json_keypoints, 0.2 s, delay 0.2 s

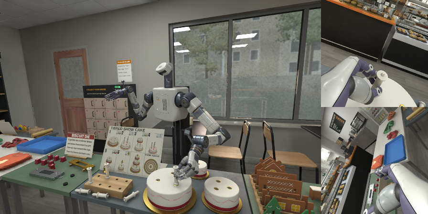R 348 -468 462, 81 58 -12, 53 -80 -28, 96, tips 15 -12 123, 21 106 124, 4 106 125, -13 107 122, -28 104 102. L 525 510 145, 68 -42 -60, -53 -85 0, 11, tips 15 -32 124, 24 -57 126, 6 -58 125, -10 -43 56, -22 -42 51. Base. Camera 1054 999 588, -66 -73 -16, -74 68 -4
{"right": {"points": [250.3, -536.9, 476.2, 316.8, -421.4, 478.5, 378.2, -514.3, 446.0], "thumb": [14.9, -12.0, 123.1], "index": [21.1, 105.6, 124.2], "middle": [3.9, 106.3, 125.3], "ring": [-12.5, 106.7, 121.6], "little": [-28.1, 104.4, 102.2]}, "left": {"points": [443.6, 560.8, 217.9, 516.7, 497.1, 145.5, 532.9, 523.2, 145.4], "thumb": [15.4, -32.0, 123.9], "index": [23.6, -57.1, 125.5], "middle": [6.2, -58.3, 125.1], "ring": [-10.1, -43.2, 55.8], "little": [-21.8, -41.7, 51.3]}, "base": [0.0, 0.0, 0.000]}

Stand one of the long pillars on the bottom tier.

{"right": {"points": [250.7, -536.6, 476.3, 317.2, -421.1, 478.6, 378.5, -514.1, 446.2]}, "left": {"points": [444.1, 560.3, 209.9, 519.7, 501.0, 137.3, 530.2, 518.0, 137.1], "thumb": [16.4, -50.0, 117.4], "index": [22.1, -48.6, 122.0], "middle": [5.5, -48.8, 120.6], "ring": [-10.2, -43.2, 55.9], "little": [-21.2, -40.9, 52.2]}}
